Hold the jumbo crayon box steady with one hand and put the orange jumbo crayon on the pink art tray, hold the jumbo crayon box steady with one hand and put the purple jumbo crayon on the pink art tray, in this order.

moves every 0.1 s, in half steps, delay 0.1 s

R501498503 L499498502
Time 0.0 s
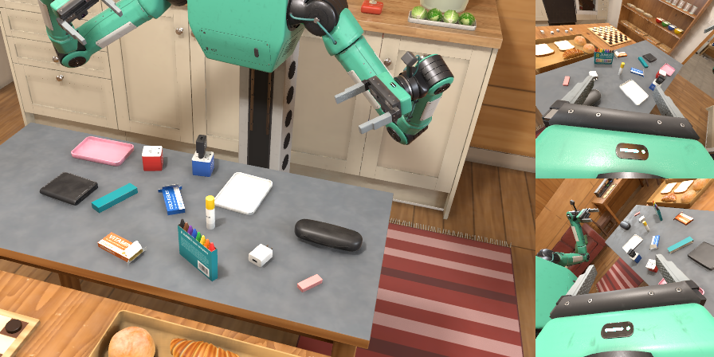C536 R398629591574540446432542439110e347679677 L547649522410534472467488593110e609697600

B500503499
L501498503 B501512497
B503524493
R507498498 B504536490
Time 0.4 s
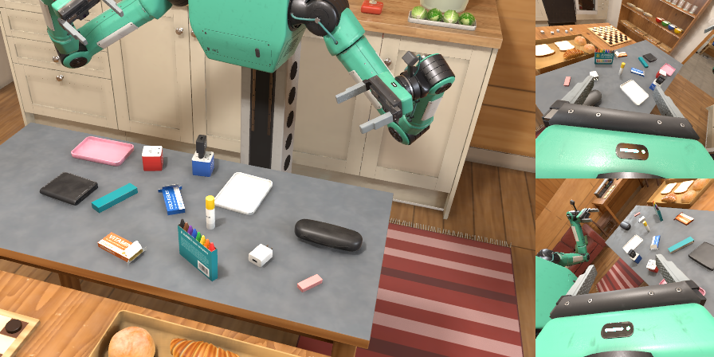C536 R399630590573540445432542440110e349679677 L548648520410535473467488594110e610697599

B505546488
B505553486
B506559484
B507563483
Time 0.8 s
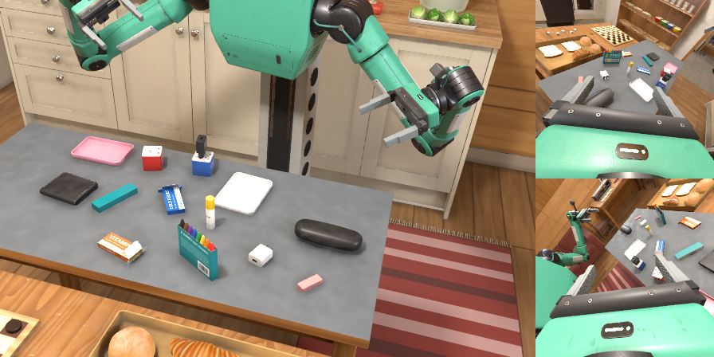C536 R415629582571540443430542442110e365679672 L560649507409534476470488595110e623697585

B508567479
B507565482
B505561486
B504556488
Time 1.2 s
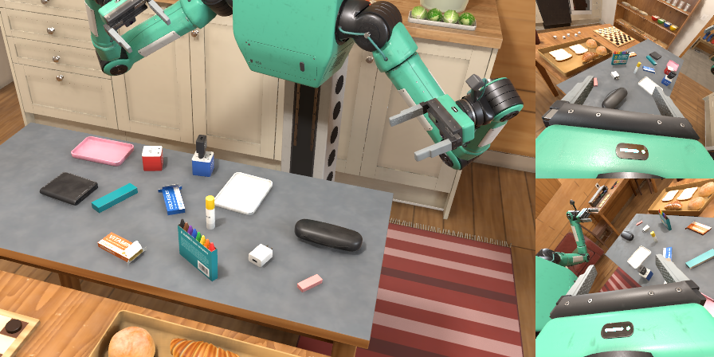C536 R433628576568540438426541446110e387678664 L574646492408534481476489597110e641698564

B505546488
B505537489
B503525492
B501512495
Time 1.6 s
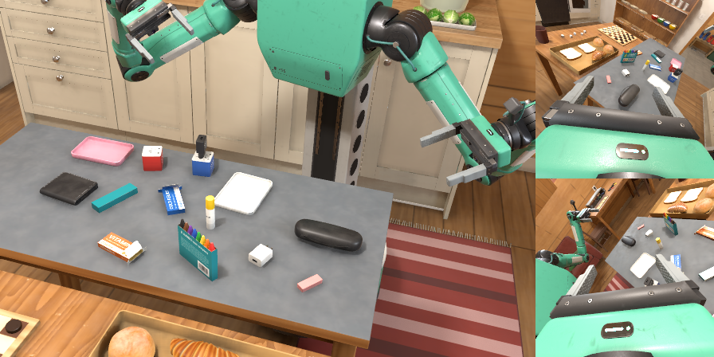C536 R446629564566541436425542449110e405678654 L584649475407534485479488597110e655698548

hold
hold
hold
hold
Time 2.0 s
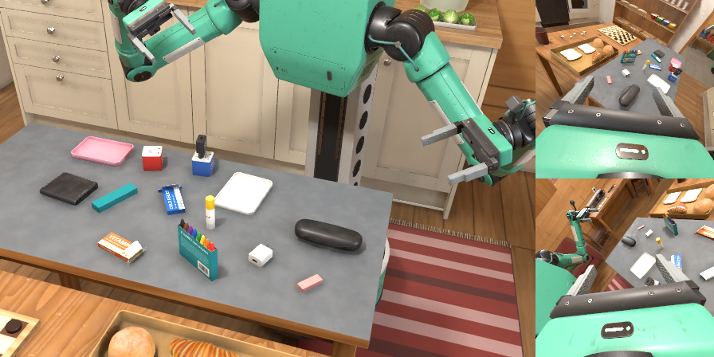C536 R446629565565540436425542449110e408678654 L584648475407535485480488597110e657698545

hold
hold
hold
R505502489503504499500 L494506498500502500500
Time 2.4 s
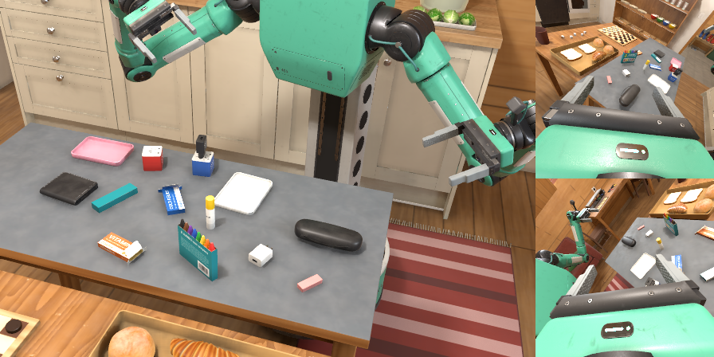C536 R447629564565540436425542449110e408678653 L584648475407534485480488597110e657698545

R510506476508512494500 L483510495498506499500
R514512454516522488500 L462516488498512499500
R516518436522530484500 L445522483497516497500
R518522424525536481500 L431526479497518497500
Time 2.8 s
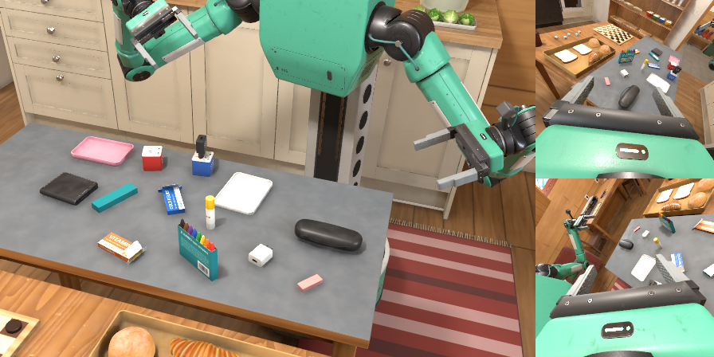C536 R449631557560542432422550462110e407677651 L578651474407535491486489598110e656697543

R519524420527540479500 L427528477497520497500
R520526416529542480500 L425528479495522496500e465482437
R520526416529544480500 L425528479495522496500e455484436
R519526418528544477500 L425528479497520497500e448484438
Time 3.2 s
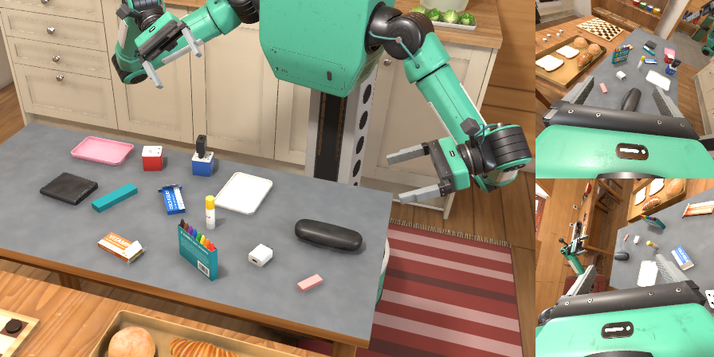C536 R452636540545550426425566498110e406674640 L561656469407537504502492600110e651694532

R519526420528542477500e514502450 L425528479497520497500e442486438
R519528420530542478500 L425528479495520496500e433488439
R519528418530542478460 L424530476495522496460
R521528421529542480460 L425528479497522497460
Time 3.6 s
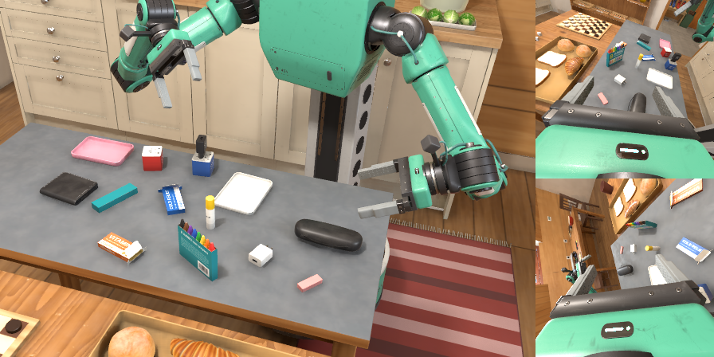C536 R455642523531560426442573535109e410672622 L544662464410540517517495598109e640692521

R521528421529542480460 L424528481497520497465
R520528422527542479462 L425528479495520496500
R522528423527542479500 L425528479495520496500
R522526423530542478500 L425528479495520496500e401480456
